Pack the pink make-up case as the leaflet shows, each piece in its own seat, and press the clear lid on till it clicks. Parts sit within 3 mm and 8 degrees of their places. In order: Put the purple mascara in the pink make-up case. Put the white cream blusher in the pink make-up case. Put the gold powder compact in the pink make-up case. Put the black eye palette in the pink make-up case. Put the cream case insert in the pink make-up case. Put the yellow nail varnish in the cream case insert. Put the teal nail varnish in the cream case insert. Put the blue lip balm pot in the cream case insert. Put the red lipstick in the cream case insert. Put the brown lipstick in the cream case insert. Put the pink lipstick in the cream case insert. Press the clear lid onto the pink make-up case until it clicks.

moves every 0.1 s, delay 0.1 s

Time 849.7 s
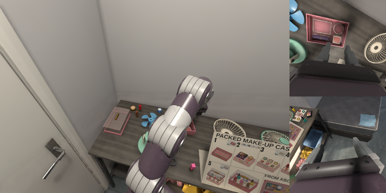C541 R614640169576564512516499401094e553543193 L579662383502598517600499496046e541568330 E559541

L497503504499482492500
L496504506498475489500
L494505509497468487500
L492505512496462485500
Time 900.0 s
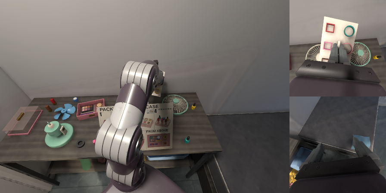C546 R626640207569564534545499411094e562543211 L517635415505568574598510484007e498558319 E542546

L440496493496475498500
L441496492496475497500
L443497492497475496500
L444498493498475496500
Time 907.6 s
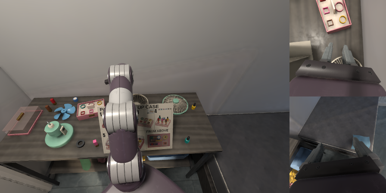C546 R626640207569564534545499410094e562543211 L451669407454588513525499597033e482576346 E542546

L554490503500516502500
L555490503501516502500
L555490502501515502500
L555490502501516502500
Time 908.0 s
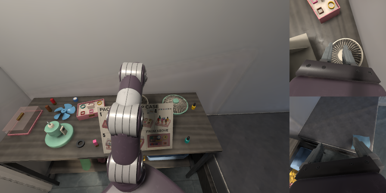C546 R626640207569564534545499410094e562543211 L474665408455586524546499589033e493572341 E542546

L555491502501516502500
L555491502501516502500
L555491502501515501500
L555491503502516501500
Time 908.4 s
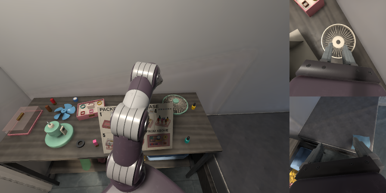C546 R626640207569564534545499410094e562543211 L496661408459584535565500576033e504570337 E542546

L555492503502516501500
L555492502502516501500
L556493502502516501500
L556495502502516501500
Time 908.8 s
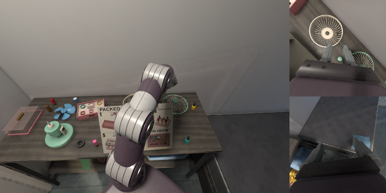C546 R626640207569564534545499410094e562543211 L519657408466582546580500560033e513570333 E542546

L556498502502516501500
L556501502502516501500
L556505502502516500500
L555510502503516500500
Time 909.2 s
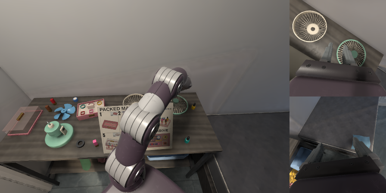C546 R626640207569564534545499410094e562543211 L542657409475580555591501541033e522573331 E542546

L553517501503516500500
L552521501503515500500
L551522501502515500500
L551523501502515499500
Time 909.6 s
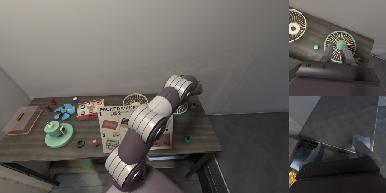C546 R626640207569564534545499410094e562543211 L564663409487578561598501520033e532582331 E542546

L550523501503515499500
L548523501503514499500
L543520500503513499500
L536517500502511499500
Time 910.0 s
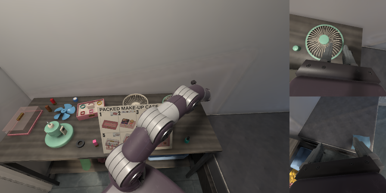C546 R626640207569564534545499411094e561543211 L585672409499576565600501500033e541595331 E542546

L528512500502508499500
L519509501501506499500
L511505501501504499500
L505502500
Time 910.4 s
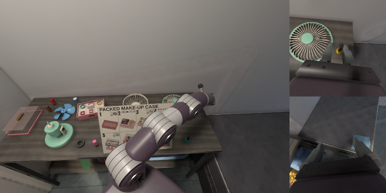C546 R626640207569564534545499411094e561543211 L597678408507575566599501489033e545605331 E542546

hold
hold
hold
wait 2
L498500500
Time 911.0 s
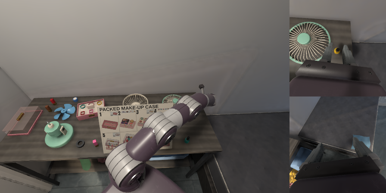C546 R626640207569564534545499411094e561543211 L599679408509574566599500487033e546607331 E542546

L497500501
hold
hold
hold
L503507502500501500500
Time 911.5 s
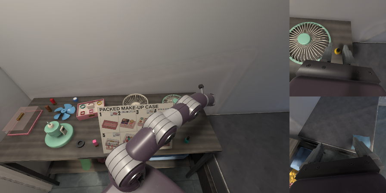C546 R626640207569564534545499411094e561543211 L599679409509574566599500487033e545607331 E542546

L505516505
L503522504
L501522502
L500518500
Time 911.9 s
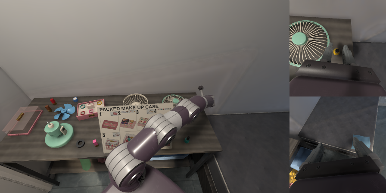C546 R626640207569564534545499411094e561543211 L600686410509574566599500486033e546616332 E542546

L499512499
L499506499
hold
hold
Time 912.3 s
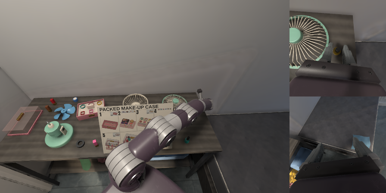C546 R626640207569564534545499411094e561543211 L600691410509574566599500486033e546620332 E542546

L499499500500500500467
hold
hold
hold
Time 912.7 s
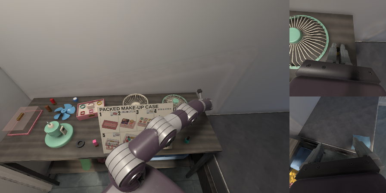C546 R626640207569564534545499411094e561543211 L601691410509574566599500486014e546620332 E542546

hold
L499495500
L499490500
L499484500
L499481499
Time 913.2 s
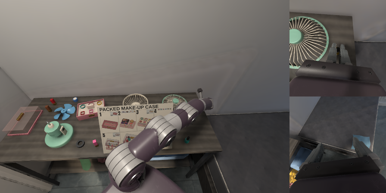C546 R626640207569564534545499411094e561543211 L601689410509574566599500486013e546619332 E542546

L499486499
hold
hold
hold
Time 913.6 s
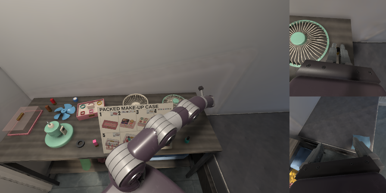C546 R626640207569564534545499411094e561543211 L601684410509574566599500486013e546614332 E542546

L489489500500499500500
L479478500500497500500
L467468501500494500500
L459464501500492500500
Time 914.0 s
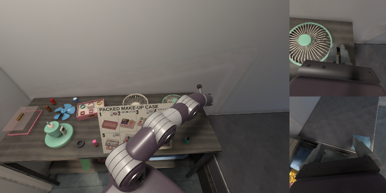C546 R626640206569564534545499411094e561543211 L595679411508574567599500489013e544608332 E542546

L453464502500491500500
L449467502499491500500
L448469502499491501500
L448470502499490501500
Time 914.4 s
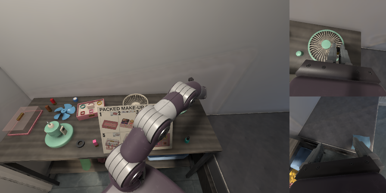C546 R626640207569564534545499411094e562543211 L576665412501574567600499500013e536589332 E542546

L446473502500489501500
L445476501500489500500
L443482501500490500500
L441489501500489500500
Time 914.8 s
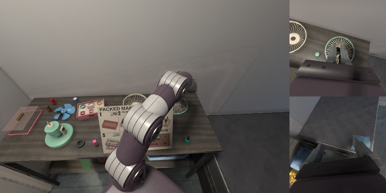C546 R626640207569564534545499411094e562543211 L555655413491574566599499514013e525576330 E542546

L440494501500489501500
L440497501500489501500
L440499501500489500500
L440500501500488500500
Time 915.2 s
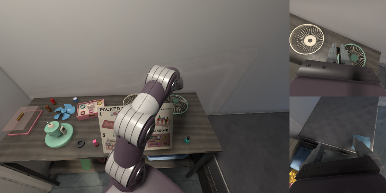C546 R626640207569564534545499411094e562543211 L531653414482574564596499528013e515570330 E542546

L440500501499489500500
L440500501500489501500
L440501500500489501500
L440501500500489500500
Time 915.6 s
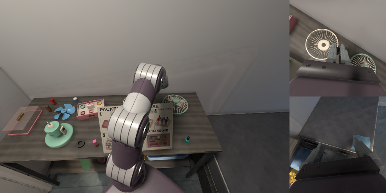C546 R626640207569564534545499411094e562543211 L507654416472574561590499543013e505567331 E542546

L441502500500489500500
L441502500500489501500
L442501500500489501500
L442501500500489500500
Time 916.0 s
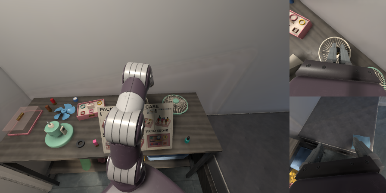C546 R626640207569564534545499411094e562543211 L483655417463575555583499556013e496567333 E542546

L442503500501489500500
L442505500501489501500
L443509499500489501500
L444513500500489500500
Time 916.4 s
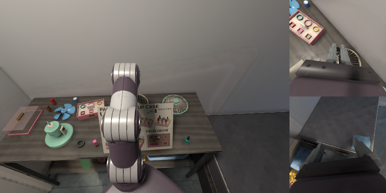C546 R626640207569564534545499411094e562543211 L459657418455575549573499568013e487569336 E542546

L445515500500490500500
L445515500501490501500
L446515499501490501500
L449515499501490501500
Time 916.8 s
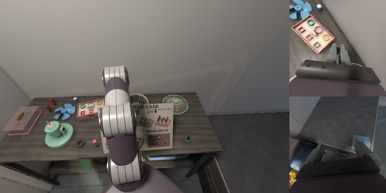C546 R626640207569564534545499411094e562543211 L436664418449575542562499578013e476576342 E542546

L455513499500492501500
L463511499500493500500
L473507499501495500500
L482504500501497501500
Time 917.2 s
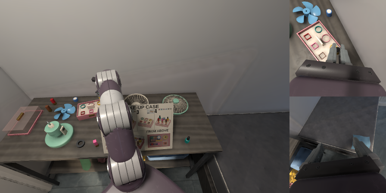C546 R626640207569564534545499411094e562543211 L419670419445575536553499585013e467583346 E542546

L491501500500498501500
L496499499
L499499499
hold
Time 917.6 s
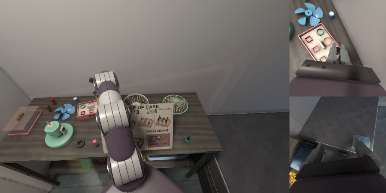C546 R626640207569564534545499411094e562543211 L415671419443575535551499586013e465586347 E542546

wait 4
L502498498
hold
hold
hold
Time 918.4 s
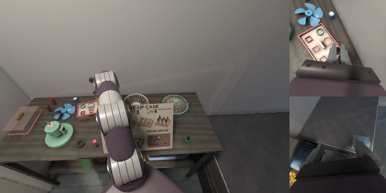C546 R626640207569564534545499411094e562543211 L415670419443575535551499586013e465586347 E542546

L499501499
L498503498
L498506498
L499508499
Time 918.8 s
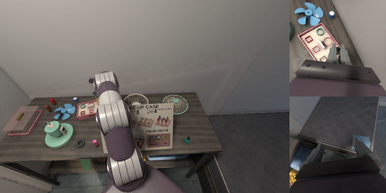C546 R626640207569564534545499411094e562543211 L414672418443575535551499586013e464587347 E542546

L500511499
L501511499
L501509499
L501505500
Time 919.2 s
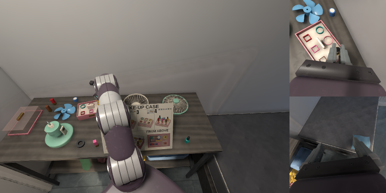C546 R626640207569564534545499411094e562543211 L414677418443575535551499586013e464590348 E542546

hold
L501500499
hold
hold
L499499499
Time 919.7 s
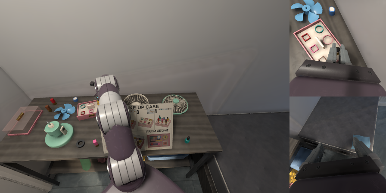C546 R626640207569564534545499411094e562543211 L414678418443575535551499586013e464591348 E542546

L499501499
L499504499
L500506499
L501506500
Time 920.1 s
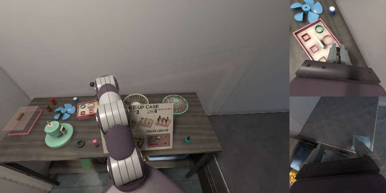C546 R626640207569564534545499411094e562543211 L413679418443575535551499586013e464592349 E542546

L501505500501500500500
hold
hold
hold
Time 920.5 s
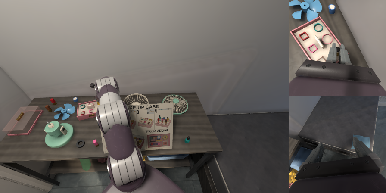C546 R626640207569564534545499411094e562543211 L414681419443575535551498586013e463594349 E542546

L501499499500500500513
hold
L500498499
hold
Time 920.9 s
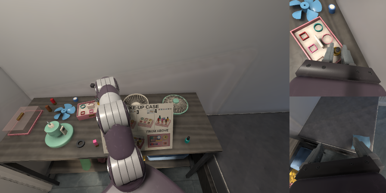C546 R626640207569564534545499411094e562543211 L414682419443575535551498586026e464594349 E542546

hold
L501499500
hold
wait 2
L500486499
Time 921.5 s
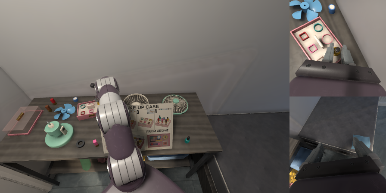C546 R626640207569564534545499411094e562543211 L414681419443575535551498586026e463594349 E542546

L502472498
L513462494500503500500
L525460488500506500506
L535461483500509499500
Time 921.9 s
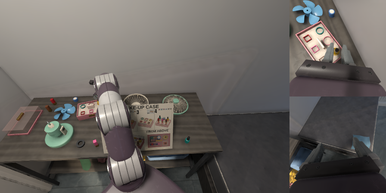C547 R626640206569564534545499410094e562543211 L416673418444574536552498585026e465586346 E542546

L540466481499510499500
L543470480498511499500
L544472480498511499500
L545474479499512499500
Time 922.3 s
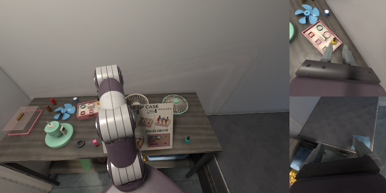C546 R626640207569564534545499410094e562543211 L431658410450575544564498577032e473570335 E542546

L547477478499512499500
L548478477498512499500
L548479478498512499500
L548479478498512499500
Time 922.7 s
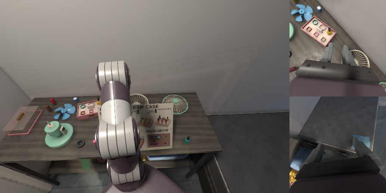C546 R626640207569564534544499410094e562543211 L452647400459575551577499563032e482556318 E542546

L548479478498512499500
L548479478498512499500
L548480478498513498500
L548481478498513498500
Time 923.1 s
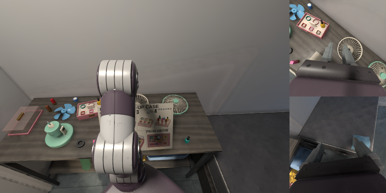C546 R626640207569564534545499410094e562543211 L472638390469576556587499549032e487548305 E542546

L549481478498513499500
L549481478498512499500
L549482478498512499500
L550485477498513499500
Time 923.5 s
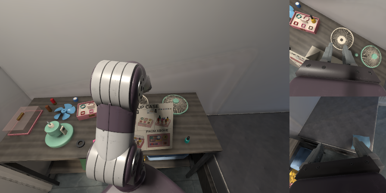C546 R626640207569564534545499410094e562543211 L489631382478577560594499535032e489544296 E542546

L551488477498514499500
L552494476498514499500
L552498476498514500500
L553500476498514500500
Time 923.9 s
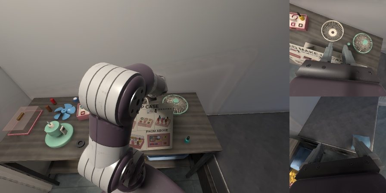C546 R626640207569564534545499410094e562543211 L509626372490578561598500517032e488541288 E542546

L553501475498513499500
L553502475498513499500
L552501475498514499500
L552502475498514499500
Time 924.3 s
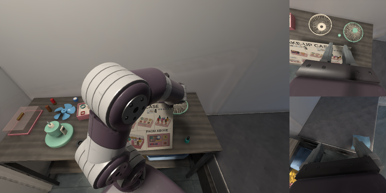C546 R626640207569564534545499410094e562543211 L530626361500579561600500499032e490541287 E542546

L551506476498514500500
L544520479498512500500
L535535483499510499500
L527545487499508499500
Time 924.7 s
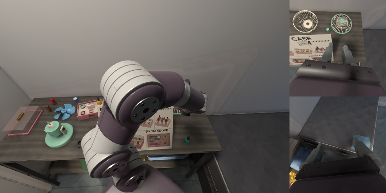C546 R626640207569564534545499410094e562543211 L550629351511580559598501481032e497542290 E542546

L522549490499506499500
L520551490499506499500
L520552490499506499500
L520551490499506499500
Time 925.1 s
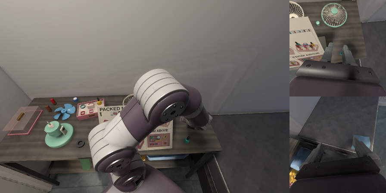C546 R626640207569564534545499410094e562543211 L560649346516581557596501472032e510551295 E542546

L519550490500506499500
L517545490500505499500
L514538492500504499500
L510528494499504499500
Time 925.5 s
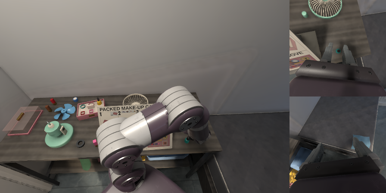C546 R626640207569564534545499410094e562543211 L568669342519581555594501466032e522565297 E542546

L507520495
L504511497500502499500
L502506499
hold
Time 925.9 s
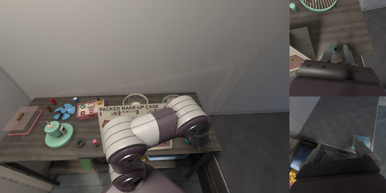C546 R626640207569564534545499410094e562543211 L571679340521581554593500463032e527572297 E542546

hold
hold
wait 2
L498500500
L497500500
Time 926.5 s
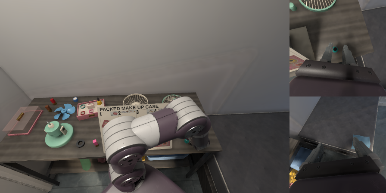C546 R626640207569564534545499411094e562543211 L572679340522581554592500462032e527573297 E542546

hold
L498500501
L499500501
hold
